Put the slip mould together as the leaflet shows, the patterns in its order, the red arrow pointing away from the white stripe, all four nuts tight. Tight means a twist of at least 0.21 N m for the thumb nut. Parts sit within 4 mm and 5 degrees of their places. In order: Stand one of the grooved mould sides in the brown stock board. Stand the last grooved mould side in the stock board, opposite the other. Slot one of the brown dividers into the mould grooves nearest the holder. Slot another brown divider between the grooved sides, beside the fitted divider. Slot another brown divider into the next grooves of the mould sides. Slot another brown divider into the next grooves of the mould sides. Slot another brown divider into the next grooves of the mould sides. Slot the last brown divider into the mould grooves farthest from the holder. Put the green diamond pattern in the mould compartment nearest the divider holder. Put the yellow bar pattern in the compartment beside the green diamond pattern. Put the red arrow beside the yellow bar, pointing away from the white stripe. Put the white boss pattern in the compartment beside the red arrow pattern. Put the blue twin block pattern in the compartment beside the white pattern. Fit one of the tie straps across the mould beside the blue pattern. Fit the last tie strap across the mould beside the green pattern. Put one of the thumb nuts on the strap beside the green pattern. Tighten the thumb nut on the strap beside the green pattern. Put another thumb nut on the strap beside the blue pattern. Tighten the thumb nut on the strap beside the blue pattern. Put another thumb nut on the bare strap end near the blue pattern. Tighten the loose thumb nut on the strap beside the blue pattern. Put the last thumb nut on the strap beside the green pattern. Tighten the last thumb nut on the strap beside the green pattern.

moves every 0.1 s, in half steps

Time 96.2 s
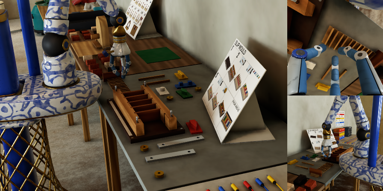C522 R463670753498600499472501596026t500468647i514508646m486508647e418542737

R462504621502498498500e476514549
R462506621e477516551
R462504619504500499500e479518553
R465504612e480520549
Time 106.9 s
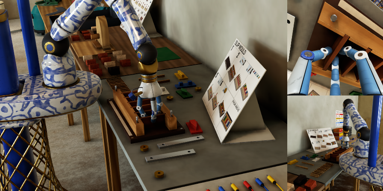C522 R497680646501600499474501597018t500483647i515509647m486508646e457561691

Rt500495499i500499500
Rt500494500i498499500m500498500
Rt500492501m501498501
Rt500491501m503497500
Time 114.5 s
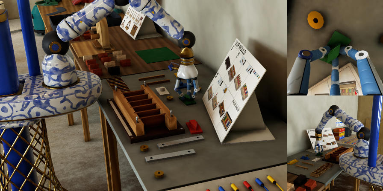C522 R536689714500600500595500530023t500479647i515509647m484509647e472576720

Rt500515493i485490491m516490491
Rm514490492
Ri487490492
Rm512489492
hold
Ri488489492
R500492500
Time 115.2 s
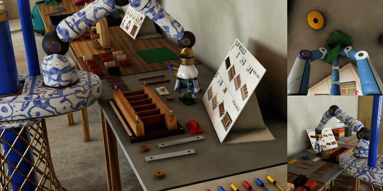C522 R536689714500600500595500530020t500479647i513509646m486509646e472576720

R498472500
R490448498500492500500
R468424495500476500500i489488492m511488492
R442420492500456500500
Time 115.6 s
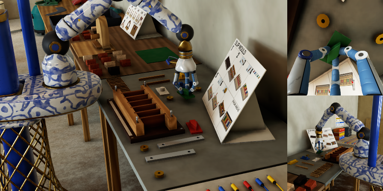C522 R533679714500600500593500538020t500479647i513509646m487509646e467569719

R409440487502432502500
R387464483502412502500
R375474481500404502500
R373476483500402502500i490489493m510489493
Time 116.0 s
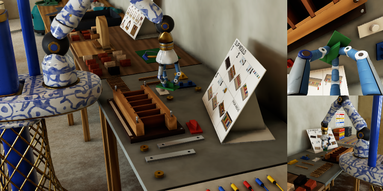C522 R512669711501600500557499582019t500479647i513508645m487509645e451552712

R373478483500402502500
R377480484502406502500
R387484483501412504500
R407492487499426504500t500516493m509488493
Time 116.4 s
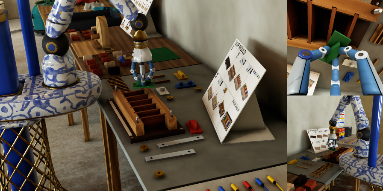C522 R487665708501600501493499600019t500479647i513508645m487509645e432542708

R442512492500456502500
R474526498500480502500i491488494m509488494
R492520499
hold
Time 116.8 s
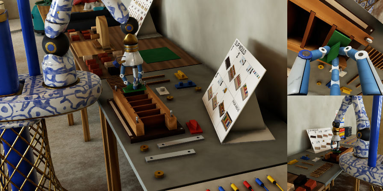C522 R479669707500600500472500596019t500479647i513508646m486508645e429541707

hold
hold
R501514504498500498500
R501526508495500495500i492488494m508488494
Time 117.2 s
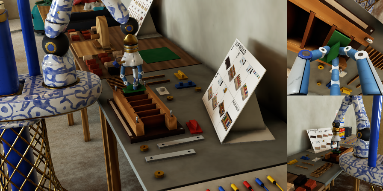C522 R479670707500600500472500596019t500479647i513508646m486508646e430542707

R499528508
R497524504
R498514500
hold
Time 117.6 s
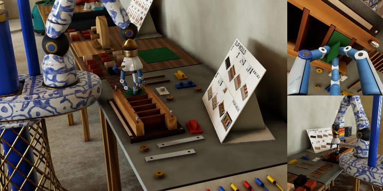C522 R479675708502600498472502596020t500478647i514508646m486508646e434543708

R500500500
Ri493488494m507488494
hold
R500504500
R500508500
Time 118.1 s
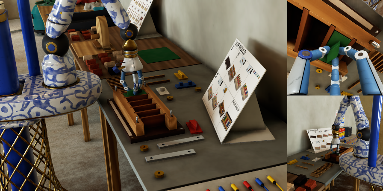C522 R479675708502600498472502596020t500478647i514508646m486508646e435543708

R500508500
hold
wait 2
Rt500509496i496494497m504494497
R500496500t500501500i499500500m501500500
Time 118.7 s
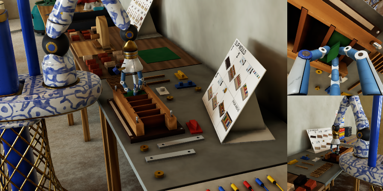C522 R479676708502600498472503596020t500478647i514508646m486508646e436544708

R500494500t500499500i501500500m499500500
R500494500t500499500i502501500m498501500
R500492500t500499500i502501500m498501500
R500490500t500498500i503501500m497501500
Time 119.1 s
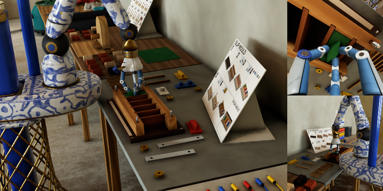C522 R479675708502600498472503596025t500476648i516509646m484510646e434543708

Rt500495499i507503500m494503500
Rt500498499i506503500m494503500
hold
Ri502502501m497501501
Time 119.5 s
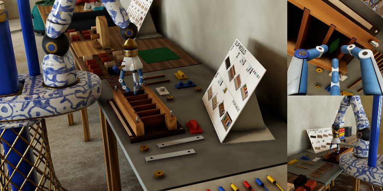C522 R479674708502600498472503596035t500473647i521512646m479513646e434543708

R500496500t500502500m499500501
R502476500
R505452507500504498500t500501500
R517436529500516498500
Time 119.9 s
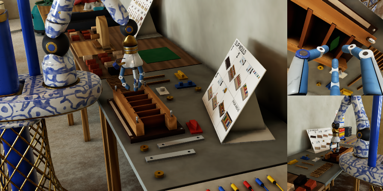C522 R479669708502600498473503596036t500474647i522513647m478513647e429541708

R536436555500530500500
R556466578500542500500
R567500596502552500500
R572518605502558500500
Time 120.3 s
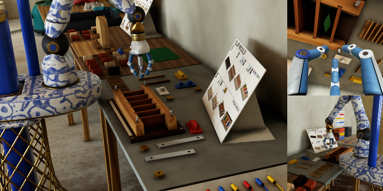C522 R489662723502600497502503600036t500474647i522513647m478513647e431542713

R572522605502558498500
R570522605502558498500e565540559
R571522607502558498500
R573522609502558498500
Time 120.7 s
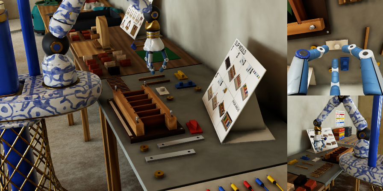C522 R504666746500600498543502590036t500474647i522513647m478513647e446550725

R573524607503558496500
R572524605503558496500
R572522605503558496500
R572522605503558496500
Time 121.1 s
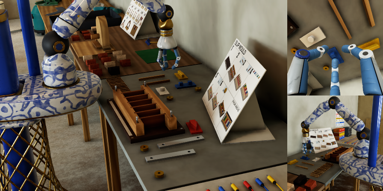C522 R517670765500600498573501569036t500474647i522513647m478513647e457564740

R572524605503556496500
R567522598502552498500
R561520587502548498500
R544520564503536496500
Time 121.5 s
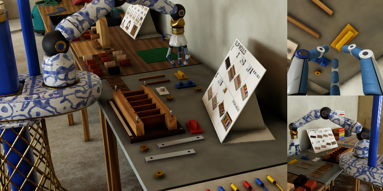C522 R533674788499600499595501531036t500474647i522513647m478513647e466585753

R526520539503522496500
R511512518
R505504505
hold
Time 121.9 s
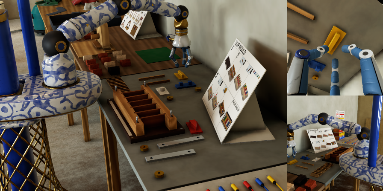C522 R536677794500600500598500522036t500474647i522513647m478513647e468593755

R500500498500500500500
R500500500
hold
hold
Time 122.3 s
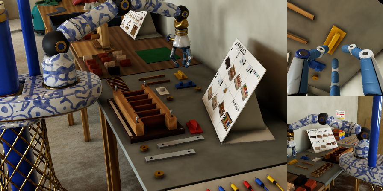C522 R537677794500600500598500522036t500474647i522513647m478513647e468593755

R498512500
R494528499
R494538501
R496540501
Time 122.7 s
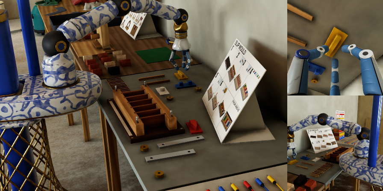C522 R536682794500600500598500522036t500474647i522513647m478513647e468594756

R498536500
R498528500
R500514500
R500504500
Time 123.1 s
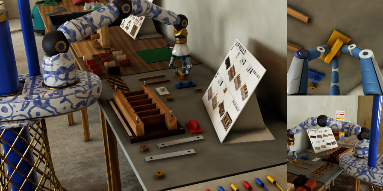C522 R535688794500600500598500522036t500474647i522513647m478513647e469597756

hold
hold
Rt500506500i495497500m505497500
hold
Rt500506500i495497500m505497500
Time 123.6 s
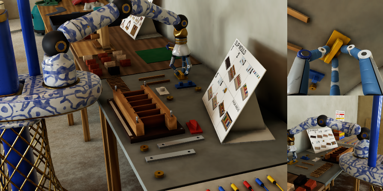C522 R535688794500600500598500522028t500479647i519512647m481511647e469597756

Rt500506500i495497500m505497500
Rt500506500i495497500m505497500
Rt500500499i495497499m501499499
Ri494496499
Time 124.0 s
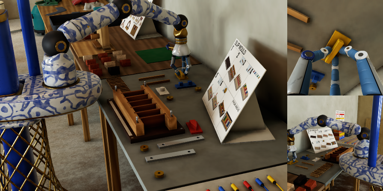C522 R535688794500600500598500522020t500482648i515510648m485509648e469597756

Rt500500499i494496499
Ri495496500
Rt500506498i495496497m506497498
Rt500511495i491493493m512493494
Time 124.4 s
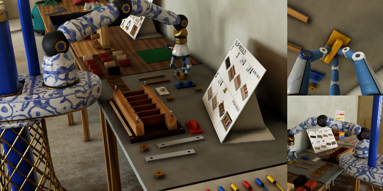C522 R535688794500600500598500522017t500481647i510507648m485509646e469597756

Rt500515493i486490489m516491491
Ri489490491m511492493
Ri490490493m508492495
hold
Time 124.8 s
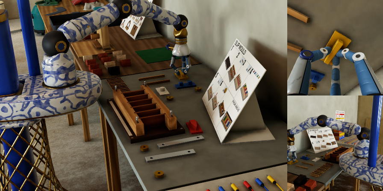C522 R535688794500600500598500522009t500482646i506507644m493507643e469597756

R500486498
R499466494500502500500
R496452477500510500500
R490452450500524500500
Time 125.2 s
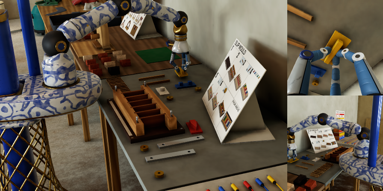C522 R535682792500600500598500519009t500482646i506507644m493507643e468592755

R485458420500538500500i492489493m506492495
R477468393500550500500
R474476378500556500500
R470478373500558502500
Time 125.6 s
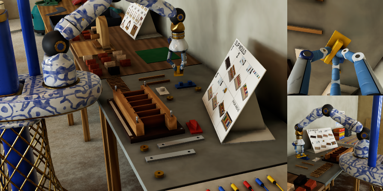C522 R531676771501600500599499486009t500482646i506507644m493507643e463575747

R464478376500556502500
R457480379500554502500i493489493m505491495
R449480380500552502500
R442482385498550502500
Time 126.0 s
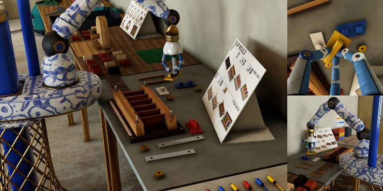C522 R522671746501600501586500448009t500482646i506507644m493506643e456561737

R435482390498546502500
R429484393500542502500t500515493i494488494m505491496
R424484394500542502500
R422486396500540502500
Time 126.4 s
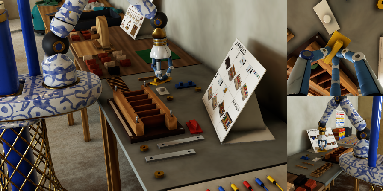C522 R507668723501600501565500424008t500482646i506506644m493506643e446551728

R422486398498540502500
R422484398498540502500
R425486402499538504500
R432492410499534504500
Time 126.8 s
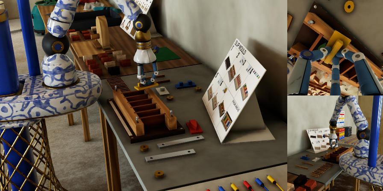C522 R491665702501600501540500409008t500482646i506506644m493506643e436544719

R449504431498528502500
R470522459498516502500i495488494m504490496
R489526482
hold
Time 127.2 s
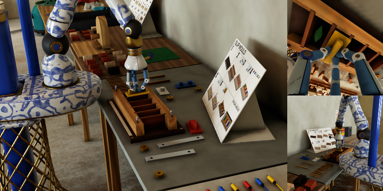C522 R483668692500600500528500404008t500482647i506506644m493506644e436544716

R500502500500500500500
hold
Ri495488495m503490496
R502504498502500502500
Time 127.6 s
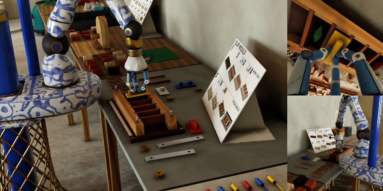C522 R483669691500600500528500404008t500481647i506506644m493506644e436544716

R507514497509498508500
R507524495511496510500
R505528497
R500520500t500516492i496488495m502491497e522512504
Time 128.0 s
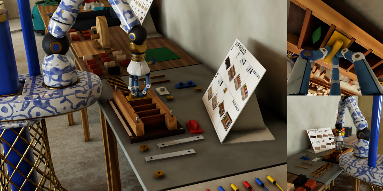C522 R484673691495600505529507405008t500481647i506506645m493506644e443548714

R498508500
hold
hold
hold
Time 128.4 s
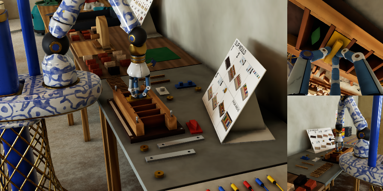C522 R484675691495600505529507405009t500481647i506506645m492506644e444548715

R500506500
R500512500
R500514500
R500512500i497488495m501490497
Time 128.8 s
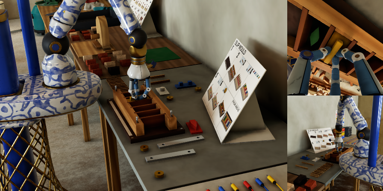C522 R484677691495600505529507405009t500481647i506506645m492506644e446549715

R500508500
hold
hold
hold
Rt500509496i498495498m501496498
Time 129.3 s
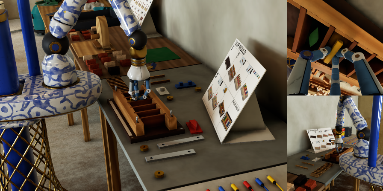C522 R484678691495600505529507405009t500481647i506506645m492506644e447550714

R500498500t500501500i499500500m501500500
R500494500t500499500i501500500m499500500
R500492500t500499500i502500500m498500500
R500492500t500498500i502501500m497501500
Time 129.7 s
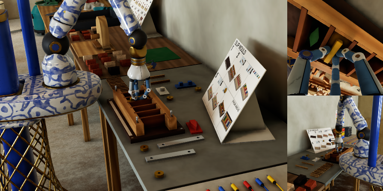C522 R484677691495600505529507405012t500479647i507507645m491507644e446549715

R500492500t500498499i503501500m497501500
R500494500t500492499i513506501m490505501
Rt500494499i514506501m489505502
Rt500498500m490505502
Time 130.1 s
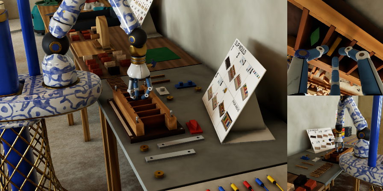C522 R484676691495600505529506405025t500474647i514510645m485509645e445549715

Ri506502501
R500496500t500499500i506503501m495502501
R500480498500502500500i506503501m496502501
R507462493500508500500i505503501
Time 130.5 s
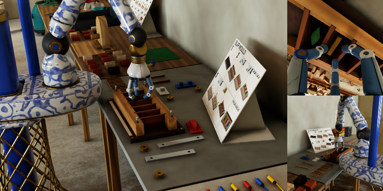C522 R484674691495600505529507404039t500472646i524514646m476514647e444548715

R528456476498526502500i502501500
R550464458496548501500i499500500
R571484439494570501500i499499500
R581500428494582501500
